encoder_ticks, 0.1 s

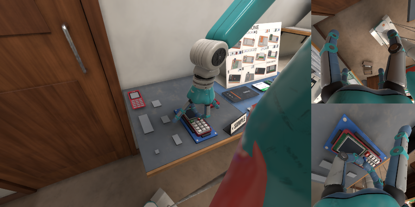R joints 57 77 -109 125 60 -49 -86, 222 -364 845, -14 1 -99, -90 42 13, 2, tips 0 -8 111, 91 0 113, 0 8 111, -94 0 111. L joints 85 54 -58 99 -81 104 -25, 452 200 1199, 0 0 -100, 0 -100 0, 126, tips 0 73 123, 73 0 123, 0 -73 123, -73 0 123. Torso joints 564. Base. Head -45 43. Camera 135 -59 1163, 52 -52 -68, -71 -71 0
2696,2927,809,3474,2730,1486,1074,2,0,-8,111,91,0,113,0,8,111,-94,0,111,3014,2662,1388,3179,1124,3228,1759,126,0,73,123,73,0,123,0,-73,123,-73,0,123,564,0,0,2048,1537,2538

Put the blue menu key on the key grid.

2682,2911,819,3477,2715,1472,1087,1,0,-7,111,94,0,109,0,6,110,-94,0,111,3013,2662,1388,3179,1124,3227,1760,126,0,73,123,73,0,123,0,-73,123,-73,0,123,565,0,0,2048,1537,2538
